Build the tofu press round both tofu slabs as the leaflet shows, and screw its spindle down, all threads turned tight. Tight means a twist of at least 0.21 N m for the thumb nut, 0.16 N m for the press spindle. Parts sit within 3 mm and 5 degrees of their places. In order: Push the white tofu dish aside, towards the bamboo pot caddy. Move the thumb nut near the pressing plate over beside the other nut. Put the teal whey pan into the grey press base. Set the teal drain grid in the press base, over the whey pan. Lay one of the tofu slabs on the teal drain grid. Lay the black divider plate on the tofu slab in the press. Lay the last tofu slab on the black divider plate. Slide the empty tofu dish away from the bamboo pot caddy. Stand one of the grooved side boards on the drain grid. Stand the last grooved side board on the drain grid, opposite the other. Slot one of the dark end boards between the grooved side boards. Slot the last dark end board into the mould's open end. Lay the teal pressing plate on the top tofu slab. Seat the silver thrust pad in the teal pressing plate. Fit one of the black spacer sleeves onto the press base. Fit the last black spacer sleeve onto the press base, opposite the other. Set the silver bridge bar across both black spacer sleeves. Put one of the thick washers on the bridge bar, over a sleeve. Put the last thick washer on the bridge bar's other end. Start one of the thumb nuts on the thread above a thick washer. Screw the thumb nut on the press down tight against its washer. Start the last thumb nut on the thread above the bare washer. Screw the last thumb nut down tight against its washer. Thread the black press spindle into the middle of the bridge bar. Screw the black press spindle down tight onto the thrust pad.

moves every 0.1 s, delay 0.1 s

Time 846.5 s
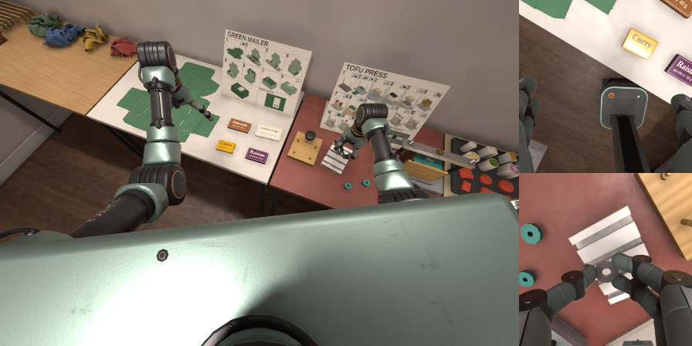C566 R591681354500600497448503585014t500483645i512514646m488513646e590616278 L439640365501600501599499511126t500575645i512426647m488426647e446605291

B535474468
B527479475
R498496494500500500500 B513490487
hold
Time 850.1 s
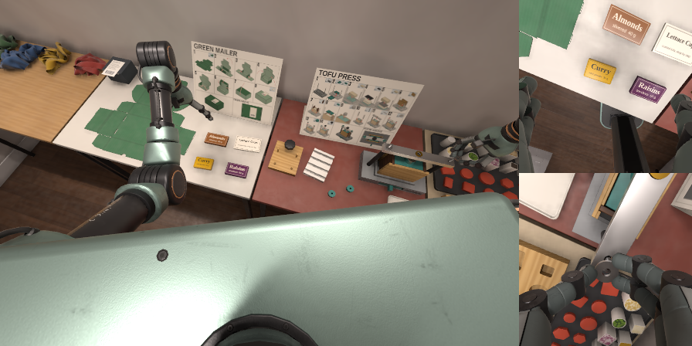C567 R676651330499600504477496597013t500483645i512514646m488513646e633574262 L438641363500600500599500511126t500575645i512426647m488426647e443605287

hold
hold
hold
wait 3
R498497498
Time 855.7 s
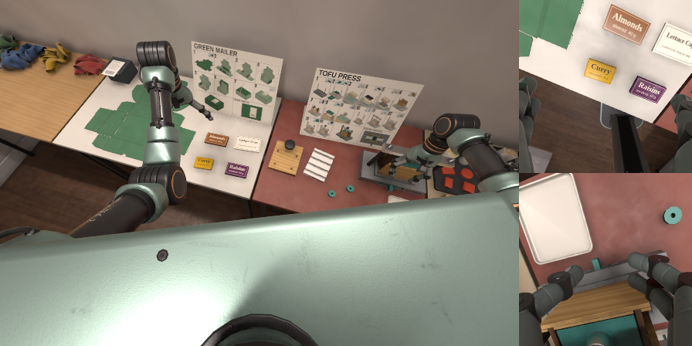C567 R629671319498598478412509547043t500469645i512529646m488530647e623595254 L438641363500600500599500511126t500575645i512426647m488426647e444605287

R447530495505486503500
R447528493505486503500
R445526492506487503500
R445523491507487503500
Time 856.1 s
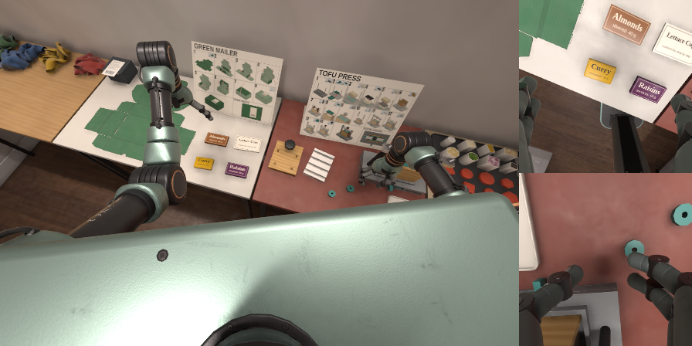C567 R606684317497599485404502528043t500469645i512529646m488530647e610609247 L438641363500600500599500511126t500575645i512426647m488426647e444605287

R445521490508487503500
R451518491508488501500
R463515493507489499500
R476511496506490498500
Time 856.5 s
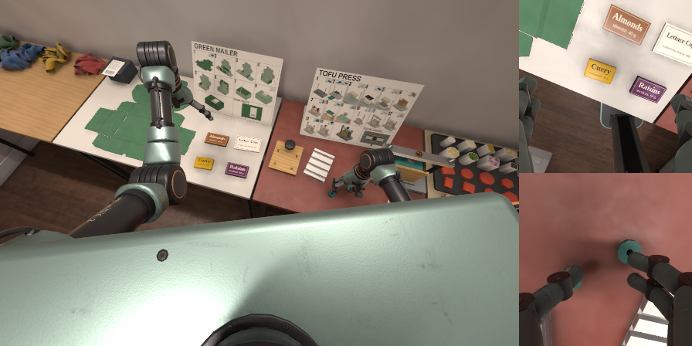C567 R585693314497600495400497509043t500469645i512529646m488530647e595618239 L438641364500600500599500511126t500575645i512426647m488426647e444605288

R490506498504493498500
R497503499502496499500
R500501499501499499500
hold
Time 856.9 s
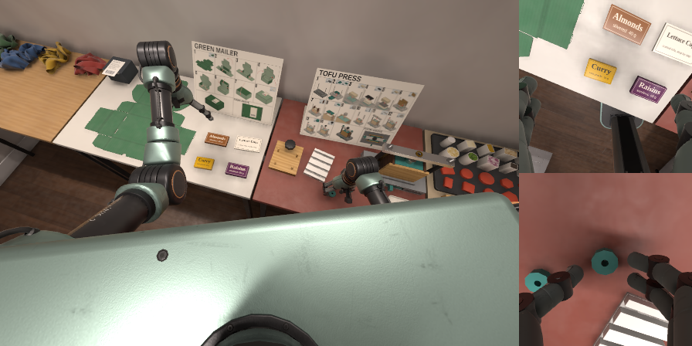C567 R580696314499600500400499500043t500469645i512529646m488530647e591620237 L438641364500600500599500511126t500575645i512426647m488426647e444605288

hold
hold
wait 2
R501500499
hold
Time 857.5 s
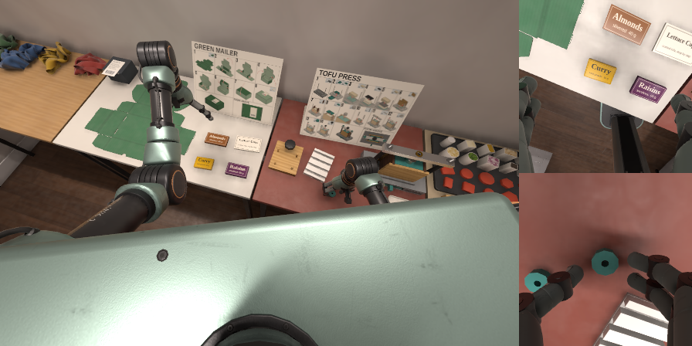C567 R581696314500600500400500500043t500469645i512529646m488530647e591620237 L438641364500600500599500511126t500575645i512426647m488426647e444605288

hold
hold
R500502500
R500506500
R499509499
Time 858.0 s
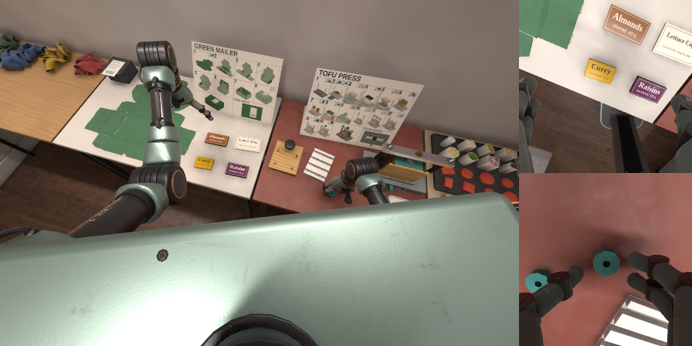C567 R581698314500600500400500500043t500469645i512529646m488530647e590620237 L438641364500600500599500511126t500575645i512426647m488426647e444605288

R499510499
R500509499
R500506500
hold
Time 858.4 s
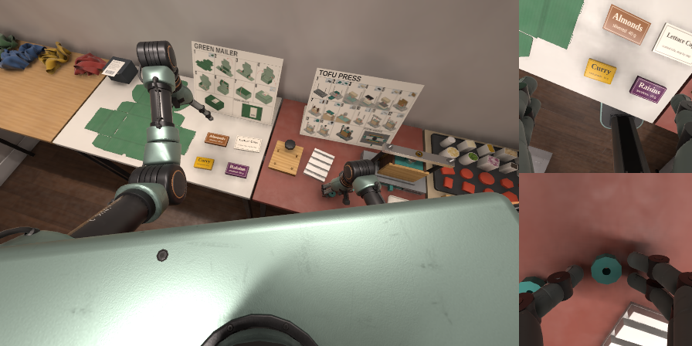C567 R581702314500600500400500500043t500469645i512529646m488530647e588621238 L438641364500600500599500511126t500575645i512426647m488426647e444605287

hold
hold
Rt500505500i500495500m500495500
R500500498
Rt500505500m500495500
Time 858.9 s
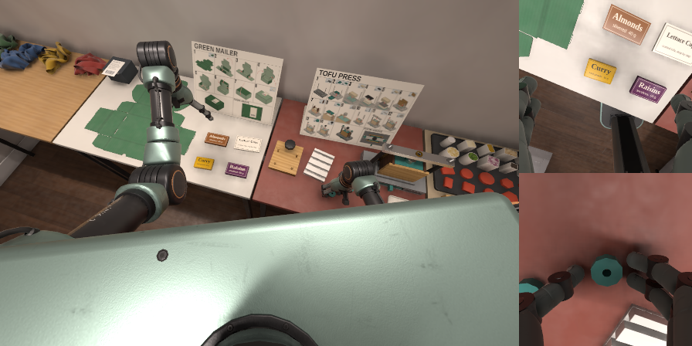C567 R581702314500600500400500500037t500473645i512526646m488527647e588621238 L438641364500600500599500511126t500575645i512426647m488426647e444605287

Rt500505500i500495500m500495500
Rt500505500i500496500m500495500
Rt500505500i500496500m500495500
Rt500505500i500496500m500495500
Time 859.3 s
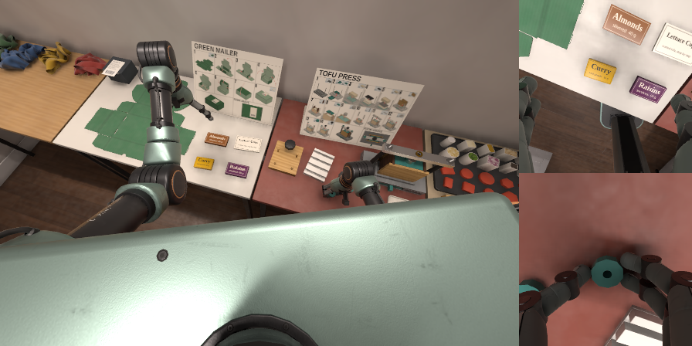C567 R581703314500600500400500500027t500478645i512522646m488522647e588621238 L438641364500600500599500511126t500575645i512426647m488426647e444605287

Rt500501500i500496500m500499500
Ri500499500
Rt500505498i500497499m500496498
Rt500510497i500495498m500493498
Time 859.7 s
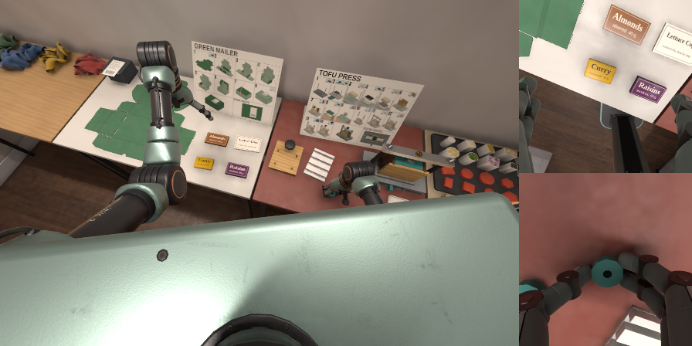C567 R581702314500600500400500500026t500478646i512520647m488521647e588621238 L438641364500600500599500511126t500575645i512426647m488426647e444605288

Rt500512495i500493497m500491497
Rt500511496
Ri500492498
Rm500491497
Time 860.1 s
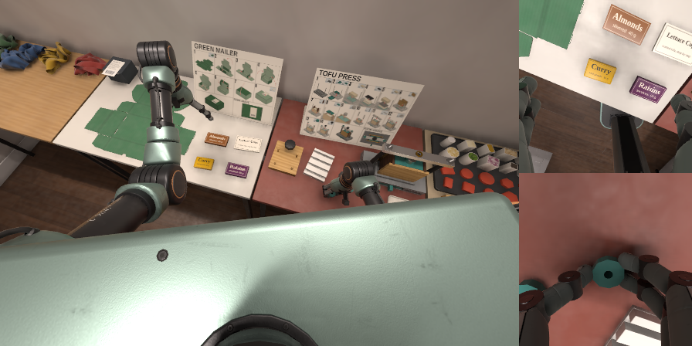C567 R581703314500600500400500500023t500480645i512520646m488520646e588621238 L438641364500600500599500511126t500575645i512426647m488426647e444605287

hold
hold
hold
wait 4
R499492499
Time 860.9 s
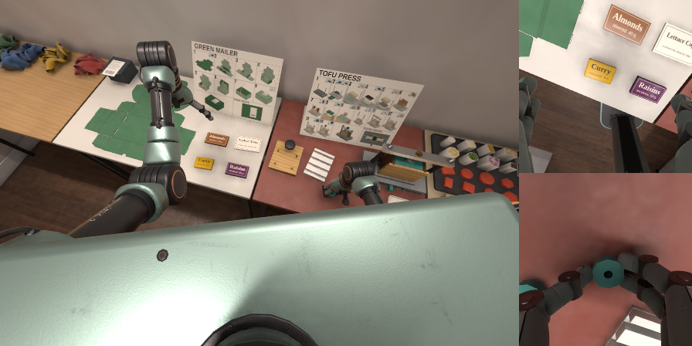C567 R581703314500600500400500500023t500480645i512520646m488520646e588621238 L438641364500600500599500511126t500575645i512426647m488426647e444605287

R500482500500498500500
R505469504500488501500
R511458510499477502500
R518454518499472501500
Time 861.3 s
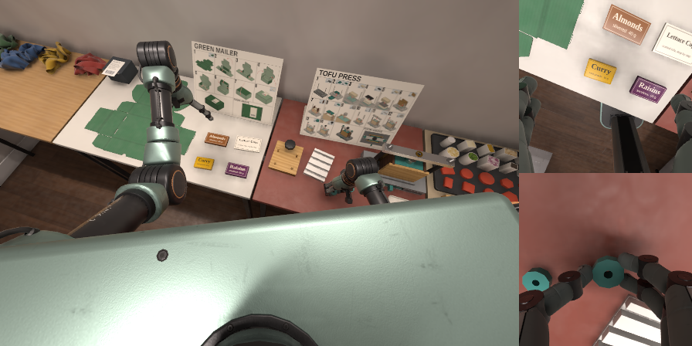C567 R582693315499600500401499488023t500480645i512520646m488520646e596618239 L438641364500600500599500511126t500575645i512426647m488426647e444605288

R523457525500473500500
R526460527500475500500
R527460528499476499500
R528459528499476499500
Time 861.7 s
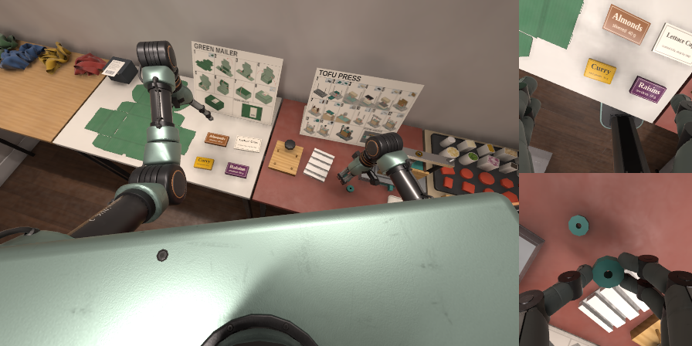C567 R593675326499600499413499450023t500480645i512520646m488520646e609610250 L438641364500600500599500511126t500575645i512426647m488426647e444605287

R527459526499478499500
R528459525499479499500
R530459525499478500500
R535464523500476500500
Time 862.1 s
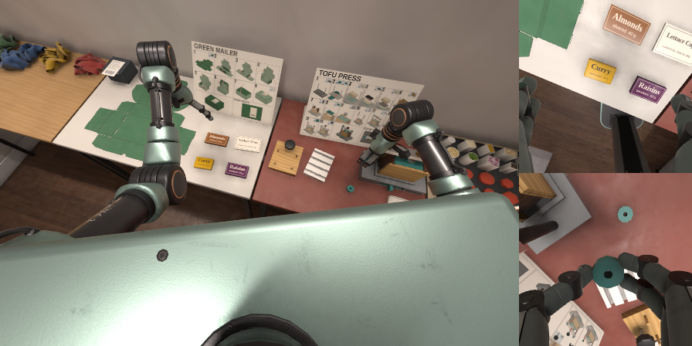C567 R605657338501600497435498424023t500480645i512520646m488520646e617600262 L438641363500600500599500511126t500575645i512426647m488426647e444605287

R538473520501475499500
R533483514502476500500
R523493507502479501500
R511499502502486501500
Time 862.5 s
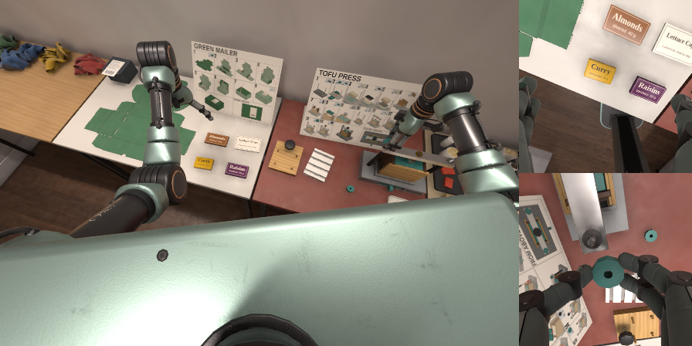C567 R620647346501600498466499406023t500480645i512520646m488520646e621593267 L438641363500600500599500511126t500575645i512426647m488426647e444605287

R503500500502492501500
R499500498
hold
hold
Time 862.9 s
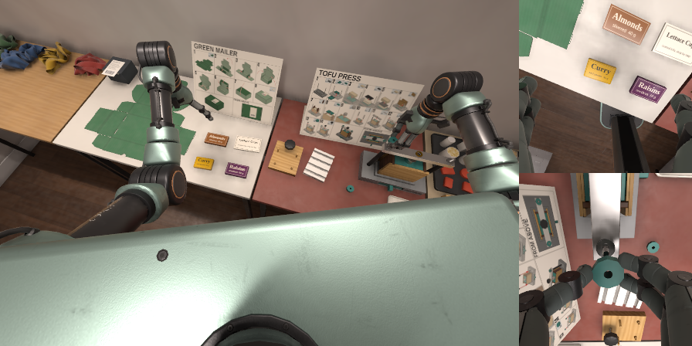C567 R622648347500600500476500403023t500480645i512520646m488520646e622593267 L438641363500600500599500511126t500575645i512426647m488426647e444605287

hold
R501499498
R503499498
R504500498
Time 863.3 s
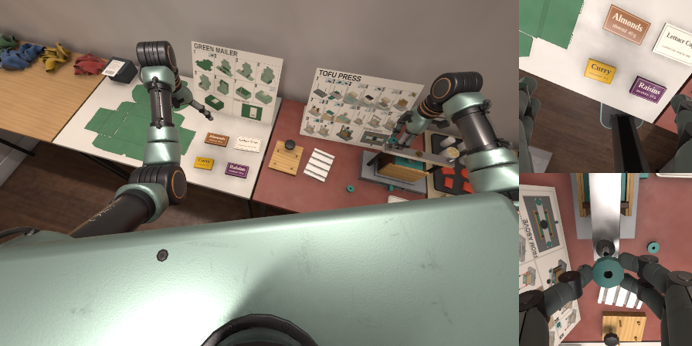C567 R623648347500600500476500403023t500480645i512520646m488520646e622592267 L438641363500600500599500511126t500575645i512426647m488426647e444605287

R504500498500499500500
R503501498
R503501498
R502502498
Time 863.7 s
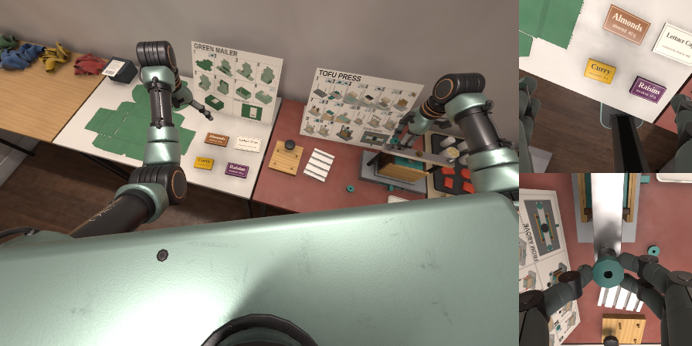C567 R625649347500600500477500403023t500480645i512520646m488520646e622592267 L438641363500600500599500511126t500575645i512426647m488426647e444605287

R500503498
R499504498
R499504498
R499504499
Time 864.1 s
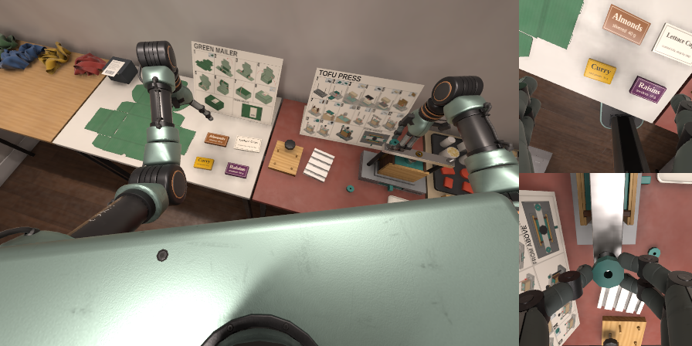C567 R625651346500600500477500403023t500480645i512520646m488520646e622593266 L438641363500600500599500511126t500575645i512426647m488426647e444605287

R499504499
R499504499
R499504498
R499503498
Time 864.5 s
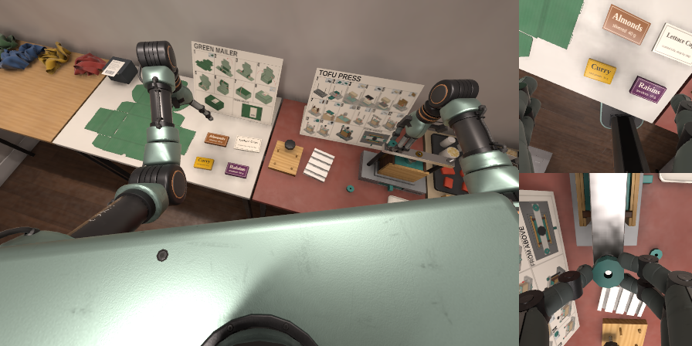C567 R625654347500600500477500403023t500480645i512520646m488520646e621594266 L438641363500600500599500511126t500575645i512426647m488426647e444605287

hold
R499498499
hold
R500499499
hold
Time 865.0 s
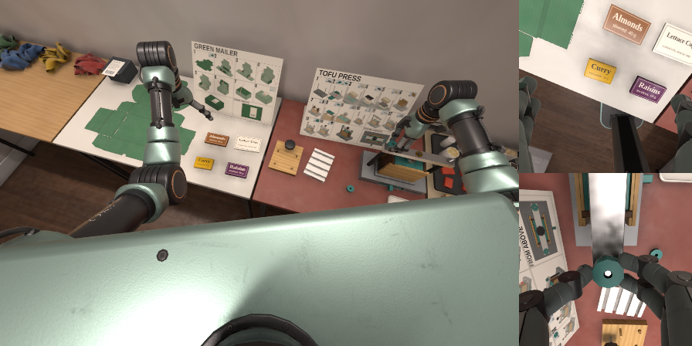C567 R625654347500600500477500403023t500480645i512520646m488520646e620594267 L438641363500600500599500511126t500575645i512426647m488426647e444605287

hold
hold
R500499499500508500500t500510497i500492497m500491498
R500500498500517500500
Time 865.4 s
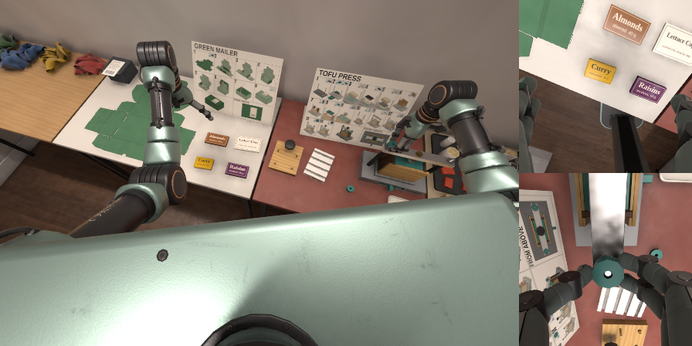C567 R625654347500600500472500404023t500480645i512520646m488520646e621594267 L438641363500600500599500511126t500575645i512426647m488426647e444605287

R499500498500528500500
R499500498500538500500
R500500499500547500500
R500500499500553500500
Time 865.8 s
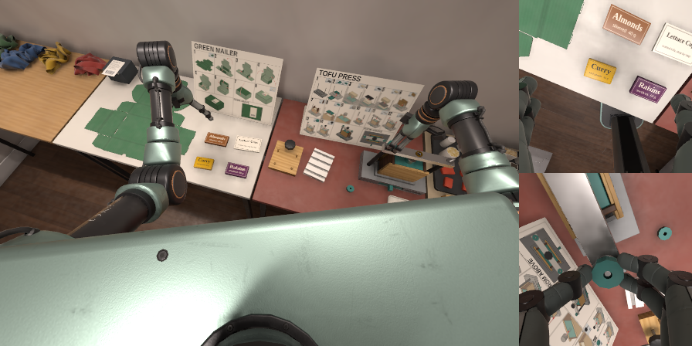C567 R625654347500600500427500432023t500480645i512519646m488520647e621594267 L438641364500600500599500511126t500575645i512426647m488426647e444605287

R499500498500557499500
R499500498500559499500
R499500499500558500500
R499500499500557500500
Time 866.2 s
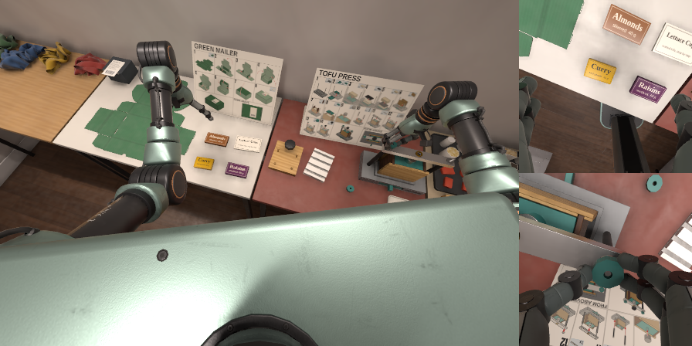C567 R625654346500600500401500511023t500480645i512519646m488520647e621594267 L438641364500600500599500511126t500575645i512426647m488426647e444605288

R499500499500557500500
R499500499500557500500
R500500499500557500500
R500500500500558500500
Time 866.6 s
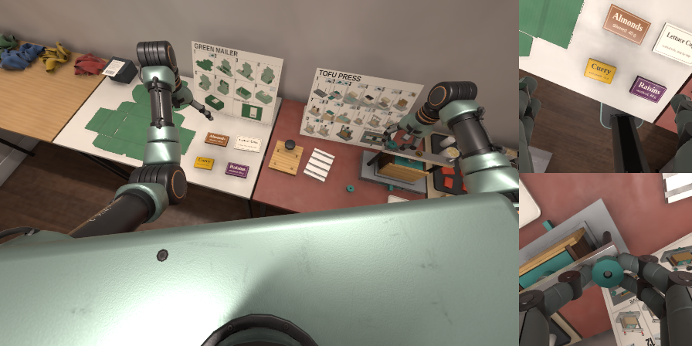C567 R625654346500600500443500582023t500480645i512519646m488520647e621594266 L438641364500600500599500511126t500575645i512426647m488426647e444605288

R500500500500558500500
R500500500500557500500
R500500500500557500500
R500500500500558499500
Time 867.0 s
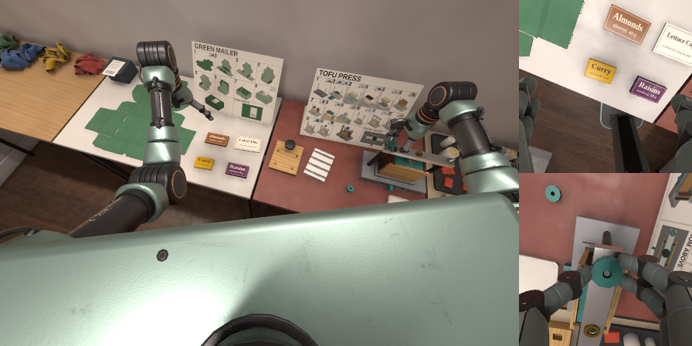C567 R625654346500600500525500597023t500479645i512519646m488519646e621594267 L438641364500600500599500511126t500575645i512426647m488426647e444605288

R500500500500558499500
R500500499501558500500
R500500499501557500500
R500500499500558500500
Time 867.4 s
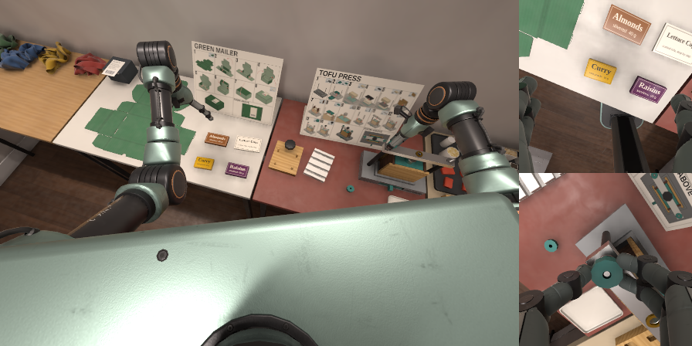C567 R625654346500600500589500545023t500479645i512519646m488519646e621594266 L438641364500600500599500511126t500575645i512426647m488426647e444605287

R500500499500558500500
R500500499500557500500
R500500499500557500500
R500500499500557500500
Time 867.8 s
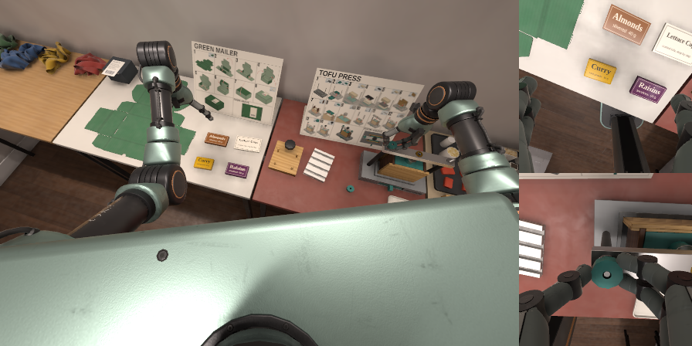C567 R625654346500600500592500461023t500479645i512519646m488519646e621594266 L438641363500600500599500511126t500575645i512426647m488426647e444605287

R500500499500557500500
R500500499500556500500
R500500499500546500500
R500500499500533500500
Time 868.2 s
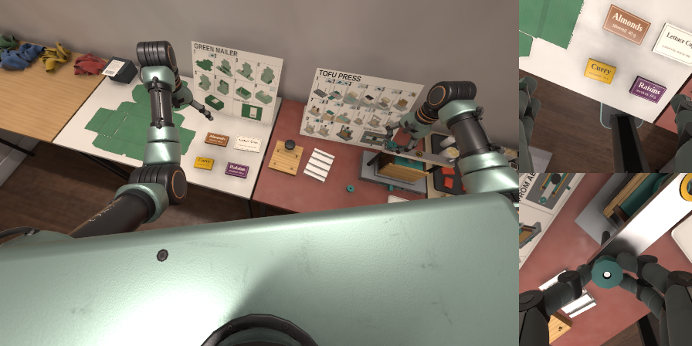C567 R625654347500600500538500408023t500479645i512519646m488520646e621595267 L438641363500600500599500511126t500575645i512426647m488426647e444605287

R500500499500518500500
R500500499500507500500
hold
hold
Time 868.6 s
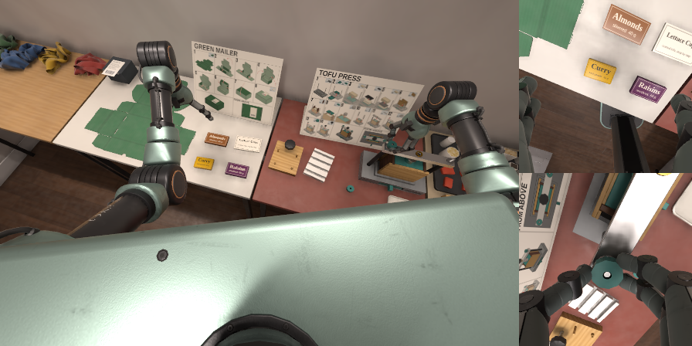C567 R625654347500600500522500402023t500479645i512519646m488520647e621594267 L438641364500600500599500511126t500575645i512426647m488426647e444605287

R499499499500499500500t500508497i500496499m500494498
R499499499500497500500t500503499i500498499m500498499
R499499499500492500500t500499500i500501500m500501500
R499499498500486500500t500498500i500502500m500502500
R499499498500475499500t500496500i500503500m500503500
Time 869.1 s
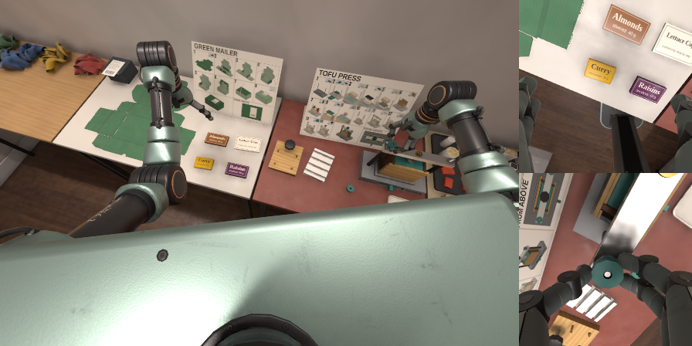C567 R625654347499600500530500405026t500478645i512520646m488521647e620595267 L438641364500600500599500511126t500575645i512426647m488426647e444605287

R499499498501463499500i500503500m500503500
R499499498501452500500t500497500i500502500
R499498498500445500500m500502500
R499498498500442500500i500501500
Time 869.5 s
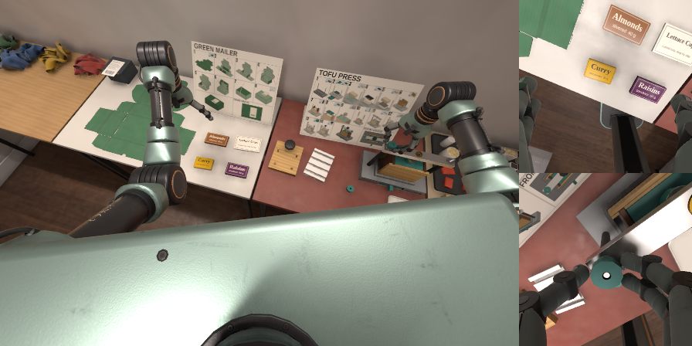C567 R625654346500600500578500438032t500475645i512523646m488524647e621594266 L438641363500600500599500511126t500575645i512426647m488426647e444605287

R498498498500442500500
R499499498500442500500i500502501
R499499498500442500500
R499498498500442500500
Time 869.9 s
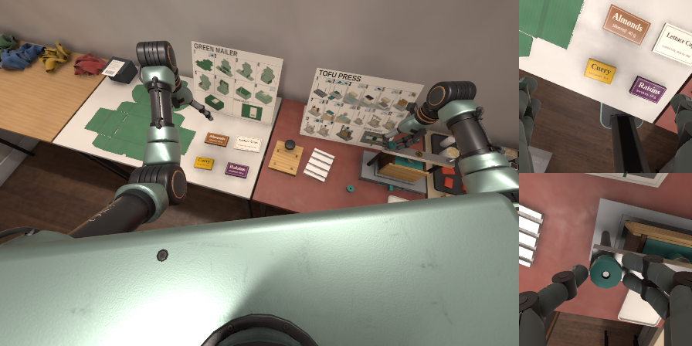C567 R625654346500600500598500521034t500474645i512524646m488525647e621594266 L438641363500600500599500511126t500575645i512426647m488426647e444605287

R499498498500443500500
R500499498500442500500
R500499498500443500500
R500499498500441500500
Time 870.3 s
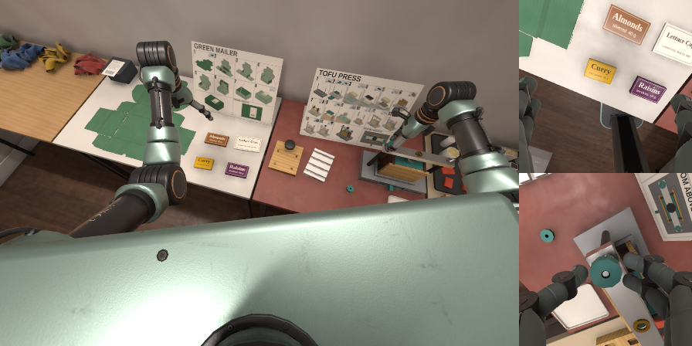C567 R625654346500600500548500588034t500474645i512525647m488525647e621594266 L438641363500600500599500511126t500575645i512426647m488426647e444605287

R500498498501442500500
R500498498501442500500
R500498499500442500500
R499499499500442500500
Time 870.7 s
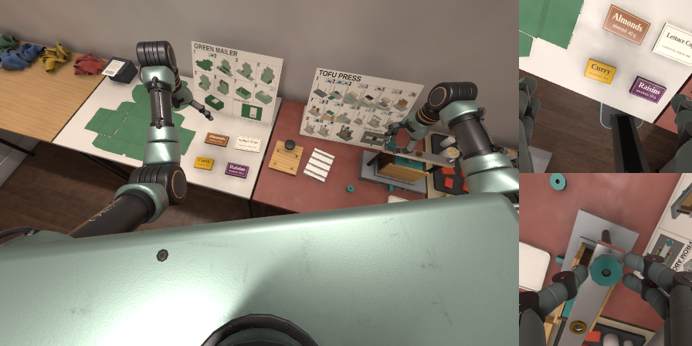C567 R625654346500600500464500593034t500474645i512525647m488525647e621594266 L438641363500600500599500511126t500575645i512426647m488426647e444605287

R499499499500442500500
R499499499500443500500
R499498499500442500500
R499498499500442500500
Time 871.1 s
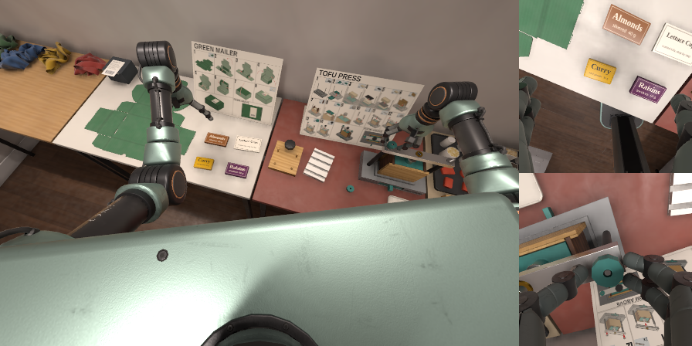C567 R625654346500600500405500533034t500474645i512525647m488525647e621594266 L438641363500600500599500511126t500575645i512426647m488426647e444605287

R499498499500442500500
R499499499501441500500
R499499500501443500500
R499498499500443500500
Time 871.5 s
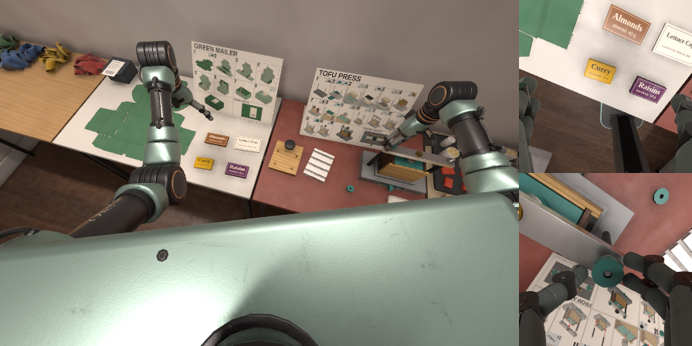C567 R625654346500600500415500448034t500474645i512525647m488525647e621594266 L438641363500600500599500511126t500575645i512426647m488426647e444605287

R498498499500445500500
R499499499501455500500
R499499499501467499500
R499498498500482499500
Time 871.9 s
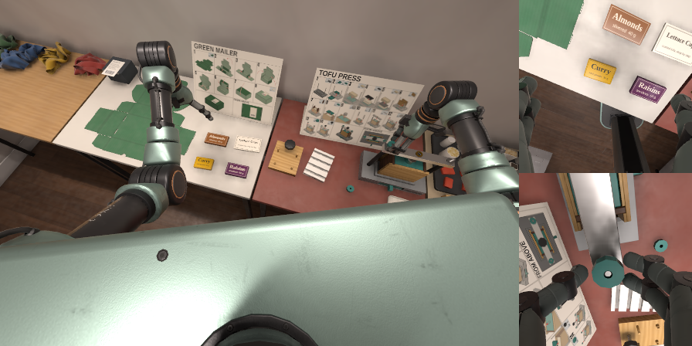C567 R625654346500600500472500404034t500474645i512525647m488525647e621594266 L438641363500600500599500511126t500575645i512426647m488426647e444605287

hold
hold
hold
hold
hold
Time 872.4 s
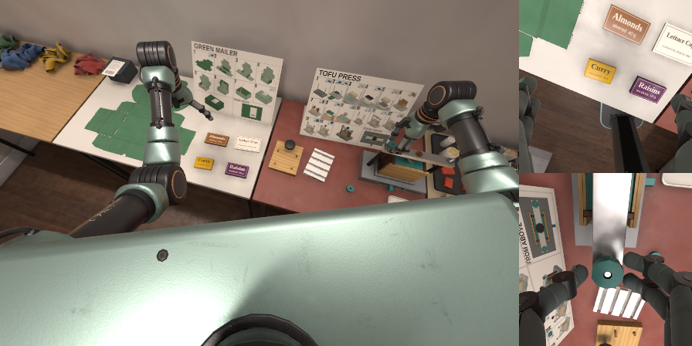C567 R625654346500600500481500402034t500474645i512525647m488525647e620594267 L438641363500600500599500511126t500575645i512426647m488426647e444605287

hold
R498498498
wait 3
R500498498500501500500t500505500i500494500m500495500
R499497498500504500500
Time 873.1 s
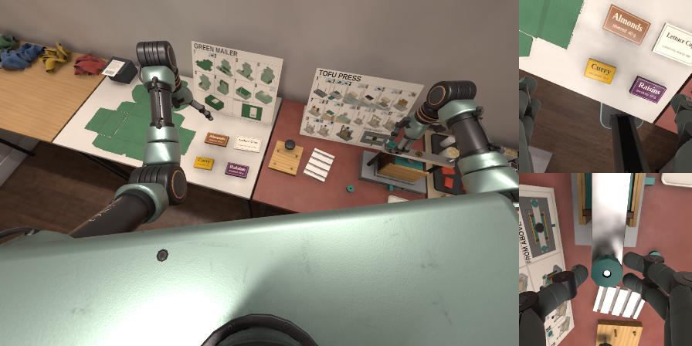C567 R625654346500600500481500402034t500474645i512525647m488525647e621594266 L438641363500600500599500511126t500575645i512426647m488426647e444605287

R499497498500510500500t500505500i500494500m500495500
R499498499500517500500t500505500i500494500m500495500
R499499499500527500500t500501500i500499500m500495500
R499499498500538500500t500502499i500497499m500498499
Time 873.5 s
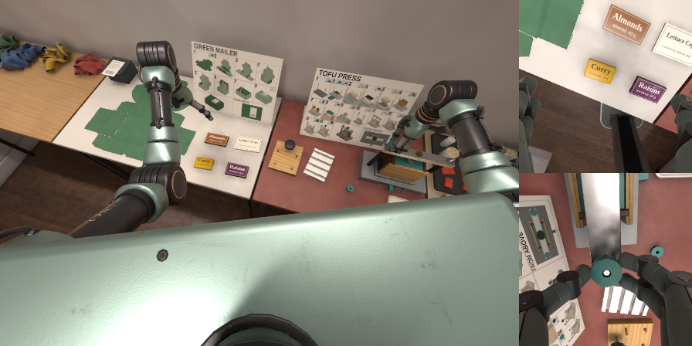C567 R625654346500600500462500407025t500479646i512520648m488520647e621594267 L438641363500600500599500511126t500575645i512426647m488426647e444605287

R500499498500548500500t500506498i500494498m500496499
R500499498500554500500t500511496i500491497m500494497
R500498498500556500500t500509497i500493497m500495498
R499498498500557500500t500509497i500492497m500494498
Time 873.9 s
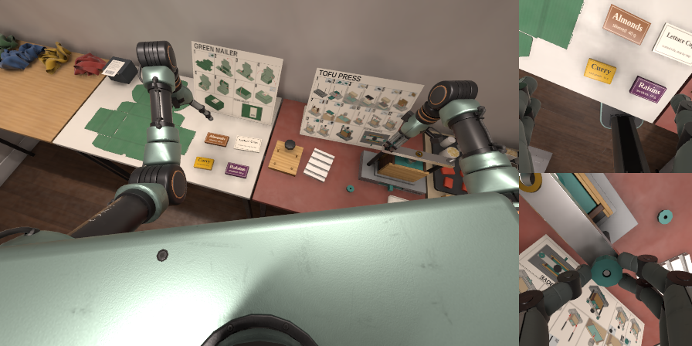C567 R625654346500600500410500457023t500479645i512520647m488519646e621594266 L438641363500600500599500511126t500575645i512426647m488426647e444605287

R499498498500557499500t500510497i500491497m500493498
R499498498500558499500
R499498498500558500500i500490497
R499498498500558500500t500510496
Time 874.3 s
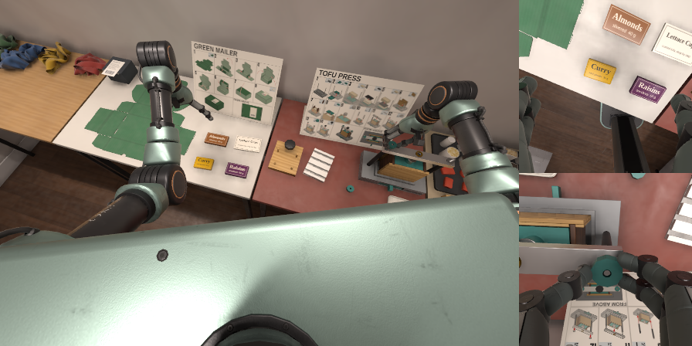C567 R625654346500600500408500540023t500480645i512520647m488519646e621594266 L438641363500600500599500511126t500575645i512426647m488426647e444605287

R499498498500558500500
R499498498500557500500
R499498498500558500500
R499498498500557500500
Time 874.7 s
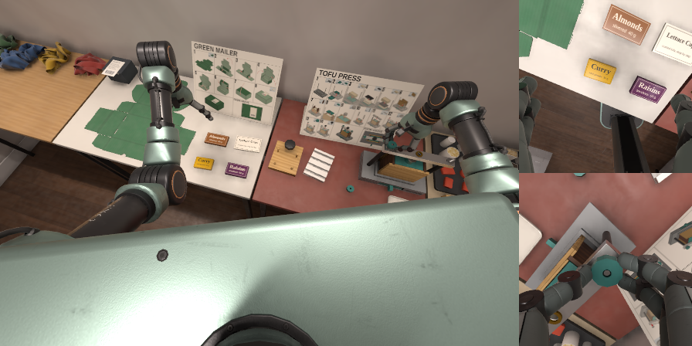C567 R625654346500600500470500595023t500480645i512520647m488519646e621594266 L438641363500600500599500511126t500575645i512426647m488426647e444605287

R499498498500558500500
R499498498500557500500
R499498499500557499500
R499498499500558499500
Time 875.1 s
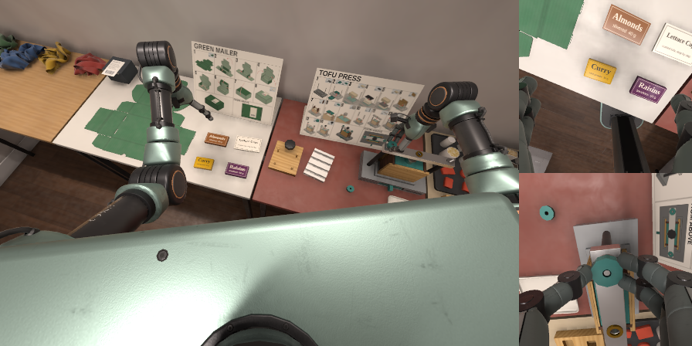C567 R625654346500600500553500585023t500480645i512520647m488519646e621594265 L438641363500600500599500511126t500575645i512426647m488426647e444605287

R499498499500557500500
R499498499500557500500
R499498499500558500500
R499498499500558500500
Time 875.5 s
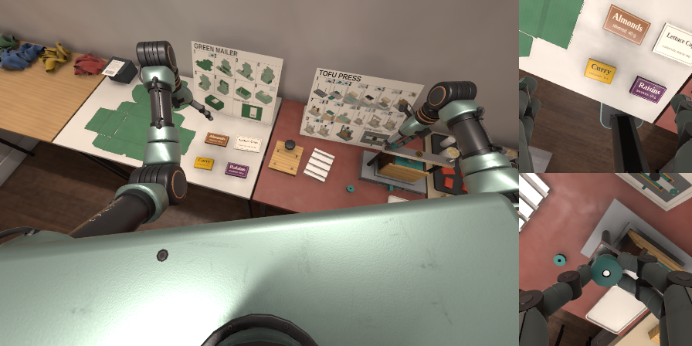C567 R624654346500600500599500514023t500479645i512519647m488519646e621594266 L438641363500600500599500511126t500575645i512426647m488426647e444605287

R499498499500556500500
R499498499500557500500
R499498499500558500500
R499498499500556500500
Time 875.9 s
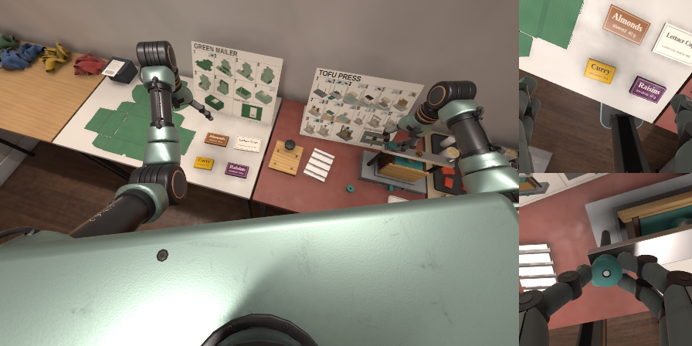C567 R624654346500600500575500434023t500479645i512519647m488519646e621594266 L438641363500600500599500511126t500575645i512426647m488426647e444605287

R499498498500545500500
R499498498500533500500
R499498498500518500500
hold
